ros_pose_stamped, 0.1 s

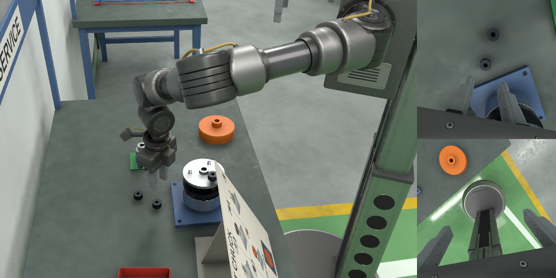R 300 -101 410, 0 0 -100, 0 -100 0, 110. L 501 402 101, 0 0 -100, -22 -98 0, 36. Base. Camera 130 1256 957, 21 -76 -61, -96 -29 3
right_pose: {position: {x: 0.2999, y: -0.1011, z: 0.4101}, orientation: {x: -1.000, y: 0.000, z: 0.000, w: 0.000}}
right_gripper: {position: 0.1100}
left_pose: {position: {x: 0.5006, y: 0.4022, z: 0.1014}, orientation: {x: -0.994, y: 0.111, z: -0.002, w: 0.001}}
left_gripper: {position: 0.0357}
base: {forward: 0.0000, left: 0.0000, turn_left: 0.000}

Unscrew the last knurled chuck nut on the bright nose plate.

right_pose: {position: {x: 0.2998, y: -0.1008, z: 0.4102}, orientation: {x: -1.000, y: 0.000, z: 0.000, w: 0.000}}
left_pose: {position: {x: 0.4866, y: 0.3998, z: 0.1372}, orientation: {x: -0.949, y: 0.315, z: -0.002, w: 0.000}}
